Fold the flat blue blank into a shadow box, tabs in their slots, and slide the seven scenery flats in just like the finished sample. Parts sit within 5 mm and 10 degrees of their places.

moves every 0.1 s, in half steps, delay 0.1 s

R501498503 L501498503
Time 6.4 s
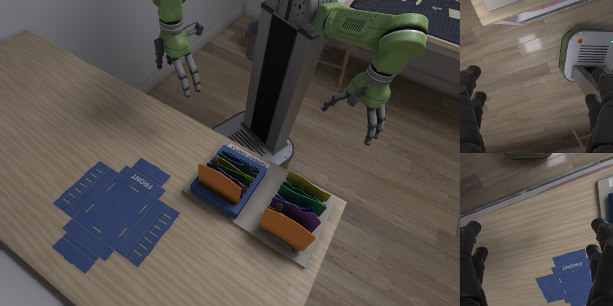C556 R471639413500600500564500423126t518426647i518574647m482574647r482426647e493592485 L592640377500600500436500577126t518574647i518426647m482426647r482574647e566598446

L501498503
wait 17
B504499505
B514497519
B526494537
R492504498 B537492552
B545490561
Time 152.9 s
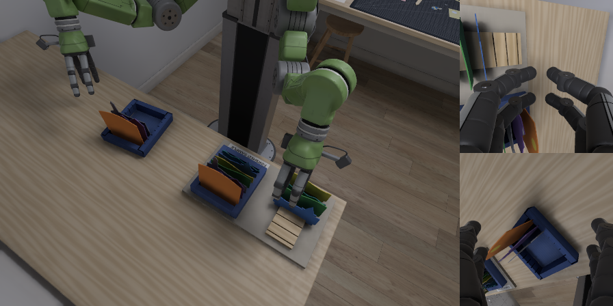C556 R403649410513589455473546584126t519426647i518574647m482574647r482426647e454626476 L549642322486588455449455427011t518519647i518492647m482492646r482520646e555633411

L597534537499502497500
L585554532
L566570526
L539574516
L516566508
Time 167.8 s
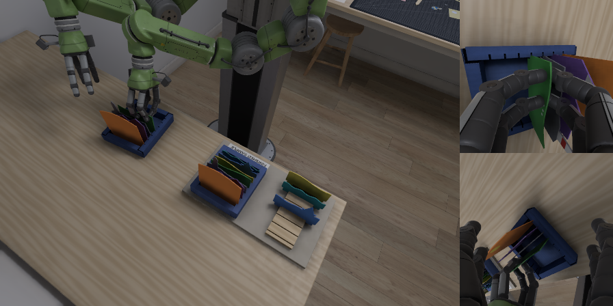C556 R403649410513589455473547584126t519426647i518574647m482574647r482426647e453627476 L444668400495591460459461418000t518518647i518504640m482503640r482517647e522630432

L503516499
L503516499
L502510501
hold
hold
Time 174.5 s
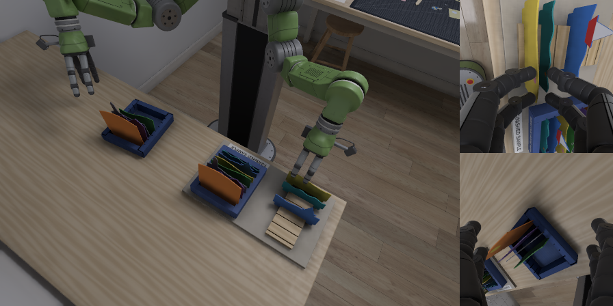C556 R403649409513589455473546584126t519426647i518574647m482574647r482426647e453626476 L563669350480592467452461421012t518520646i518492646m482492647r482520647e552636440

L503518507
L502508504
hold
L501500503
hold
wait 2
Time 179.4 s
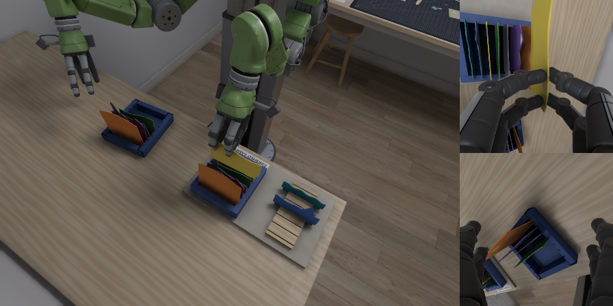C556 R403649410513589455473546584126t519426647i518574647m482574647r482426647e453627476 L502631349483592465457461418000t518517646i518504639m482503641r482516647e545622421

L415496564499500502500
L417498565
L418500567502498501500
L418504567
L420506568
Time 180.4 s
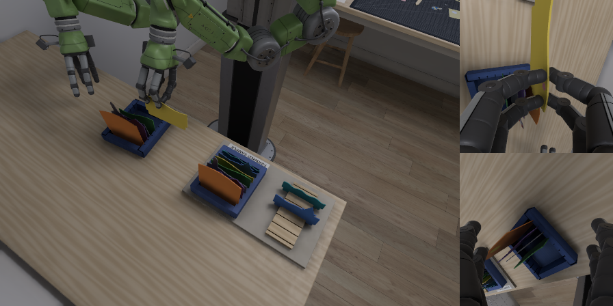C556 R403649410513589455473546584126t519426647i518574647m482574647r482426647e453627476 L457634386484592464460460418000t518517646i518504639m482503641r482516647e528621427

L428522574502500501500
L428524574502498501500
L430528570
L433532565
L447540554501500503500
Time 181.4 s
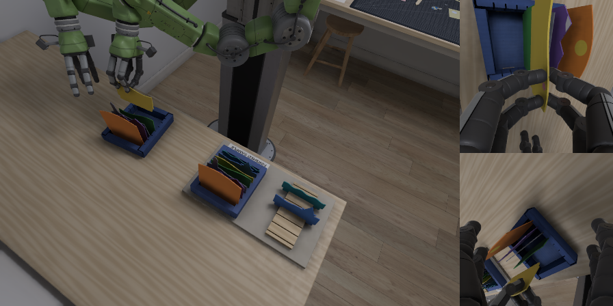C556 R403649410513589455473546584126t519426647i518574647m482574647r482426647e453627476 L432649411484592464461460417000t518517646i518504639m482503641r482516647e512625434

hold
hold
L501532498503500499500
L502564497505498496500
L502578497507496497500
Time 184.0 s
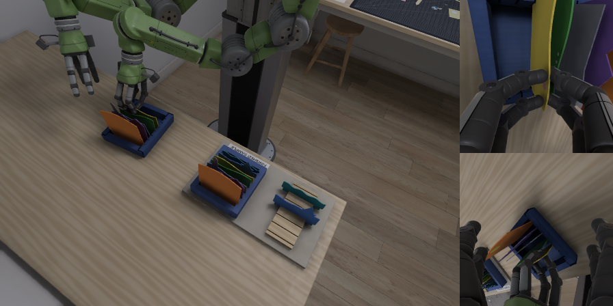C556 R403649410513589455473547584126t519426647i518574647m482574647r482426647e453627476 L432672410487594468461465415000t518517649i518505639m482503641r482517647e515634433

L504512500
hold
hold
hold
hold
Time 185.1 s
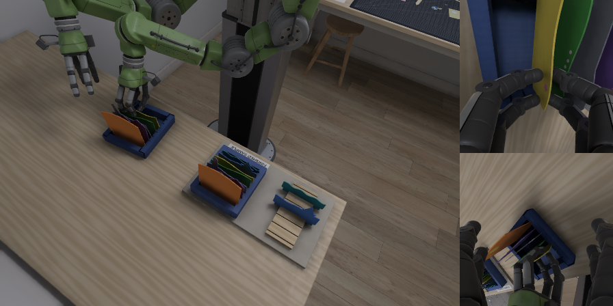C556 R403649410513589455473547584126t519426647i518574647m482574647r482426647e453627476 L432674410487594468461465415008t518523647i518499642m482497644r482521646e515634433

Li500499501m500500501r500499500
Lt500499500i500499501m500500501r500498500
Li500499501m500499501r500498500
Lt500498500i500497502m500497502
Li500497502m500496501
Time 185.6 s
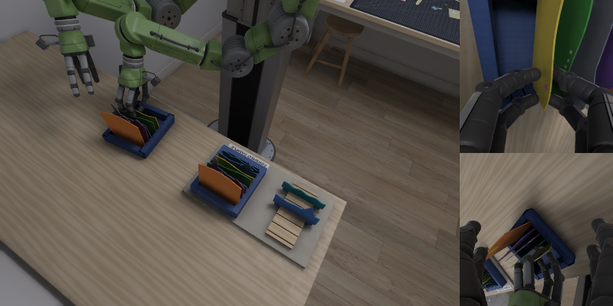C556 R403649410513589455473547584126t519426647i518574647m482574647r482426647e453627476 L432674410487594468461465415009t518523647i518497644m482496645r482520646e515634433

Lt500498499i500496502
Li500497502
L502498501497500493500
L502496501494498487500t500499500
L499496502493498484500i500499500
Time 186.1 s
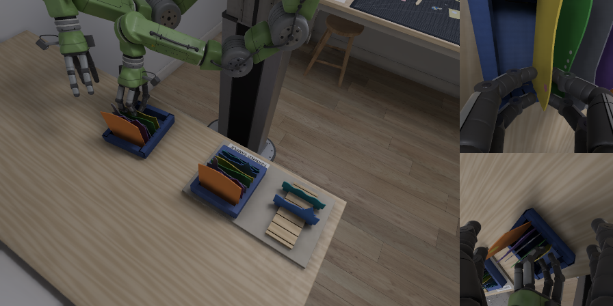C556 R403649410513589455473546584126t519426647i518574647m482574647r482426647e453627476 L432674410490594466460465415011t518520647i518493647m482493646r482519647e513633434

L499496502493498484500
hold
hold
hold
hold
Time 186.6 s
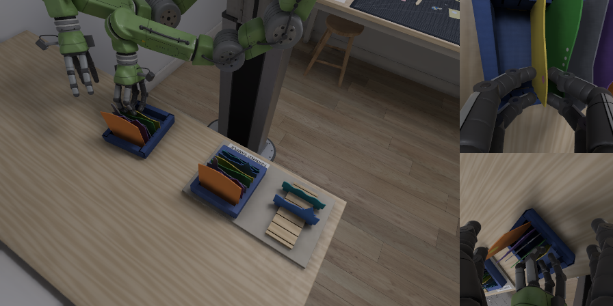C556 R403650410513589455473547584126t519426647i518574647m482574647r482426647e453627476 L432673410499593463458466416011t518519647i518492646m482493646r482519647e509630434

hold
L502498501t500497500i500507497m500507497r500497500
L502498501498500499500
Li500507497m500507497
Lt500497500i500505497m500504497
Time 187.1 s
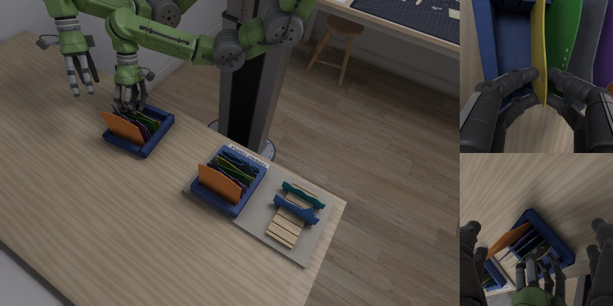C556 R403649410513589455473547584126t519426647i518574647m482574647r482426647e453627476 L432673410499593462458466416003t518517647i518498644m482499643r482517647e508630434

Lm500503498
Lt500497499i500503498m500503498
Li500503498m500504498
Li500504497m500504497
Lt500498498
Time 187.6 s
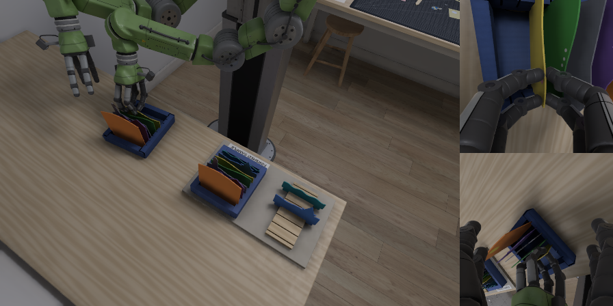C556 R403649410513589455473547584126t519426647i518574647m482574647r482426647e453627476 L432673410499593462458466416000t518516647i518502641m482501642r482517647e509630434

Lm500503498
Li500502499m500502499r500499500
Lr500498500
Lt500504501i500496502m500496502r500502500
Lt500507502i500494503m500494503r500504500
Lt500508502i500494503m500494503r500503499
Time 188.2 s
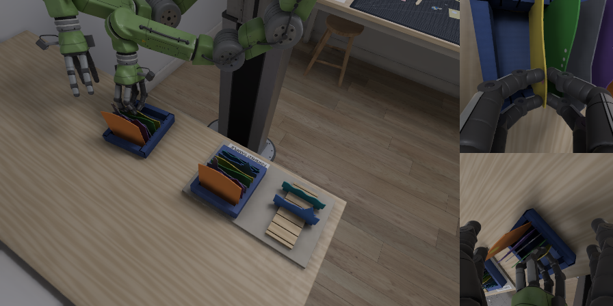C556 R403649410513589455473547584126t519426647i518574647m482574647r482426647e453627476 L432673410499593462458466416005t518520647i518499642m482499642r482518647e509630434

Lt500502500
Lt500498499r500500501
Lt500496499i500500501m500500501r500500501
hold
Lr500499500
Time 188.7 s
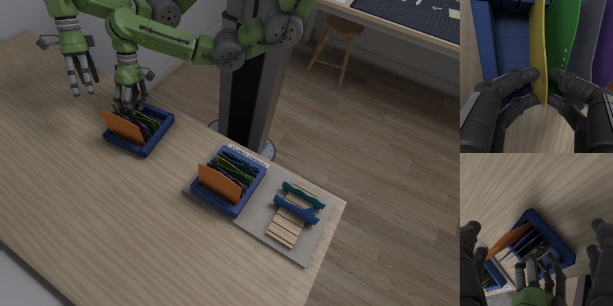C556 R403649410513589455473547584126t519426647i518574647m482574647r482426647e453627476 L432673410499593462458466416008t518520647i518496644m482496645r482520647e509630434

hold
hold
hold
L502486501r500501500
L502472501
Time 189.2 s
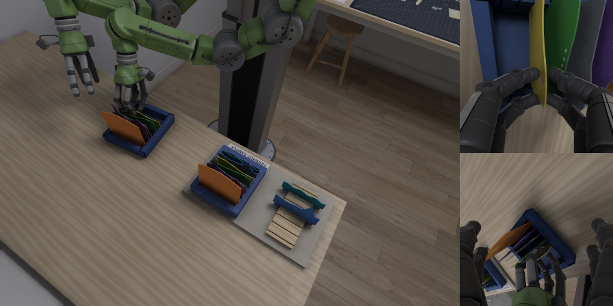C556 R403649410513589455473547584126t519426647i518574647m482574647r482426647e453627476 L432671410499593462458466416007t518520647i518496644m482496645r482519647e508630434

L503458499
L503446499i500499500
L499430495501500503500
L495422485500502504500
L488434470500504512500
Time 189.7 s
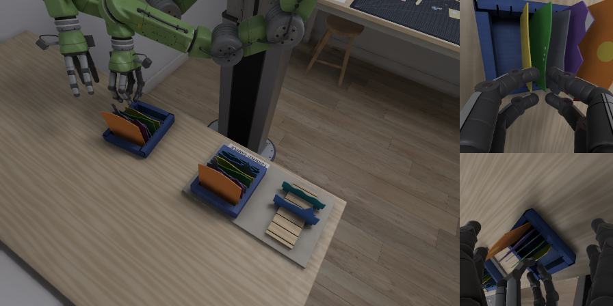C556 R403649410513588455473547584126t519426647i518574647m482574647r482426647e453627476 L431656409497593463458465417008t518520647i518496644m482496645r482520647e506624434

L483458458501504517500
L482484456501504514500
L485502463499502509500
L492506479
hold
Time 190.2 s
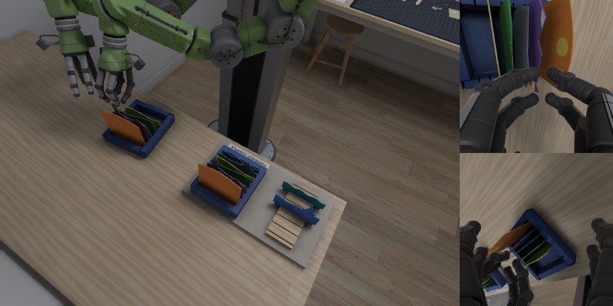C556 R403650409513589455473546584126t519426647i518574647m482574647r482426647e453627476 L426652399487592463459461417008t518520647i518495644m482496645r482520647e505624430

hold
L503498502
L503502502
L503522502
L504544505
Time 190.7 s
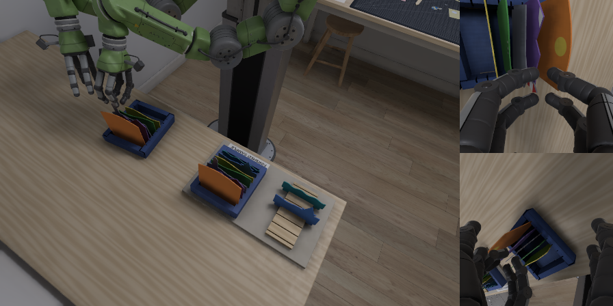C556 R403649410513589455473547584126t519426647i518574647m482574647r482426647e453627476 L426654399487592463459461417008t518520647i518495644m482496645r482520647e506625430

L507548509
L507540511
L507534509
L504530505
L503524502
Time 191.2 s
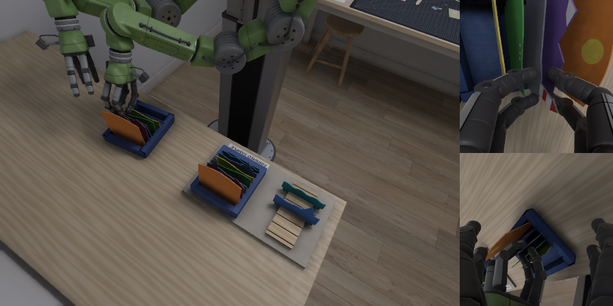C556 R403649410513589455473547584126t519426647i518574647m482574647r482426647e453627476 L427665401487592463459461417008t518520647i518495644m482496645r482520647e509630431

L503516502
L503506502
hold
L503500499
hold
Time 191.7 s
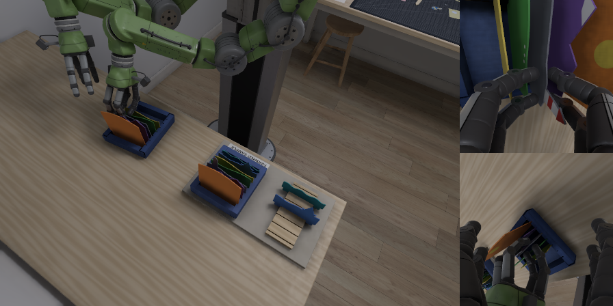C556 R403649410513589455473547584126t519426647i518574647m482574647r482426647e453627476 L427668401487592463459461417008t518520647i518495644m482496645r482520647e510631431

hold
Lm500499499
hold
hold
Lt500496500i500507497m500506497r500496500
hold
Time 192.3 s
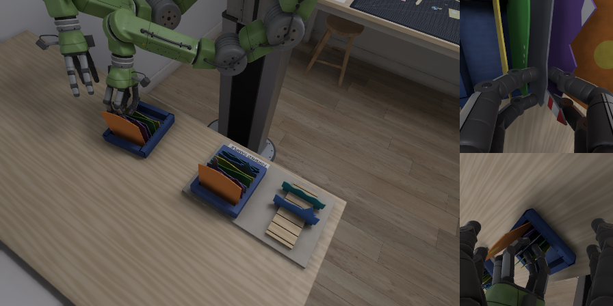C556 R403649410513589455473547584126t519426647i518574647m482574647r482426647e453627476 L427668401487592463459461417008t518520647i518496644m482496644r482520647e510631431

Li500506497m500506497
Li500503498m500504497
Li500503498m500504498
Lm500505497r500499499
Lt500498499m500506496
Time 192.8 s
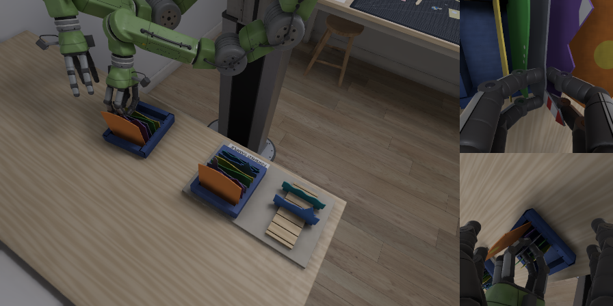C556 R403649410513589455473547584126t519426647i518574647m482574647r482426647e453627476 L427668401487592463459461417000t518517647i518502641m482502640r482517647e510631431

Lt500497499m500505497
Lr500497499
Lt500496499m500503499r500496499
hold
hold
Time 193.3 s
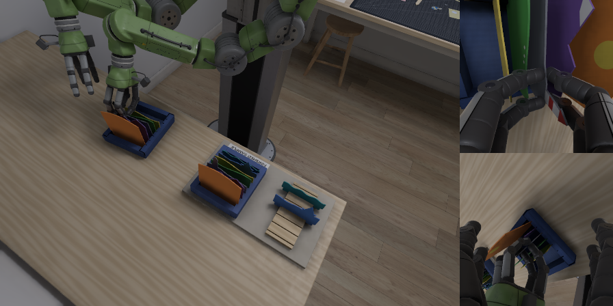C556 R403649410513589455473547584126t519426647i518574647m482574647r482426647e453627476 L427668401487592463459461417000t518516647i518502641m482504639r482518647e510631431

L502498501498504499500
hold
L503498499498504499500
L503498499500502500500
hold
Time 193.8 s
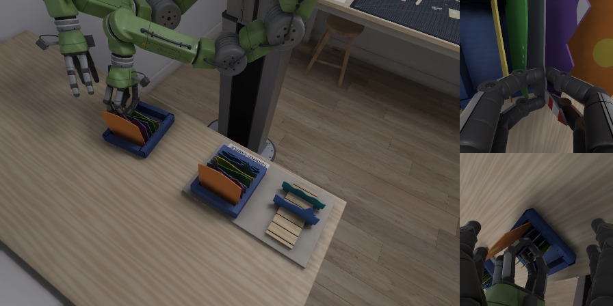C556 R403649410513589455473547584126t519426647i518574647m482574647r482426647e453627476 L427668401486592463456461419000t518516647i518501641m482504639r482518647e510631431

hold
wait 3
L507500500501502505500
L510500499504502509500
L508500498
hold
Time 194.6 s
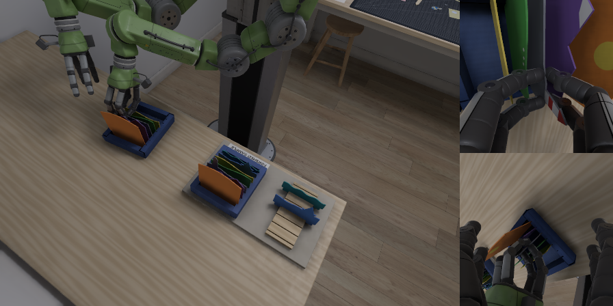C556 R403649410513589455473547584126t519426647i518574647m482574647r482426647e453627476 L428668401482592465458461418000t518515647i518501641m482504639r482518647e512633430

hold
hold
hold
hold
hold
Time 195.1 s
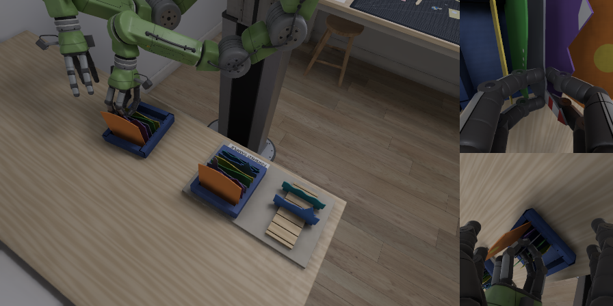C556 R403649410513589455473547584126t519426647i518574647m482574647r482426647e453627476 L428668401482592465458461419000t518515647i518501641m482504639r482518647e512633430

L508500498503500507500
L512502496504500512500
L512502496504500512500
L510500499504498509500
L507498500
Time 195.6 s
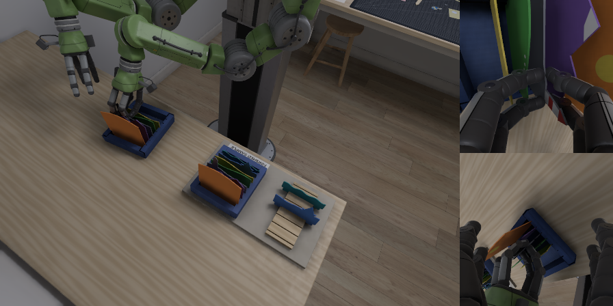C556 R403649410513589455473547584126t519426647i518574647m482574647r482426647e453627476 L429669400475591468461460417000t518515647i518501641m482504639r482518647e517635430

L504498500501500503500
hold
hold
hold
Lt500506500i500498502m500496503r500503500
Lt500505499i500497502m500495503r500503499
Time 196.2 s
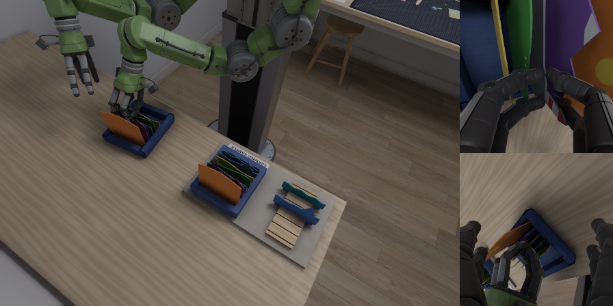C556 R403649410513589455473547584126t519426647i518574647m482574647r482426647e453627476 L429669400474591468461460417000t518517647i518501642m482504640r482518647e518636430

Li500496502m500494503r500503499
Lt500502500i500498501m500496503
Lt500500501i500499500m500498502r500500501
hold
Li500500499m500501499r500499500
hold
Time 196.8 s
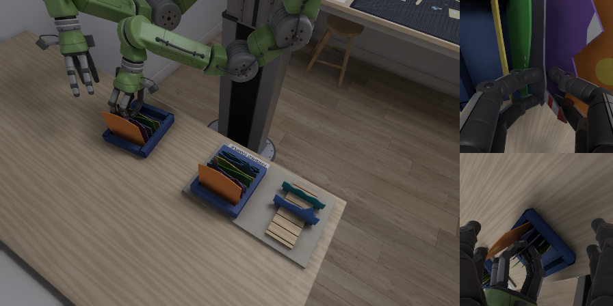C556 R403649410513589455473547584126t519426647i518574647m482574647r482426647e453627476 L429668400474591468461460417006t518520647i518499643m482498644r482520647e518636430

hold
Li500499501m500499500
hold
hold
L502480501i500499500
L503460499i500498500
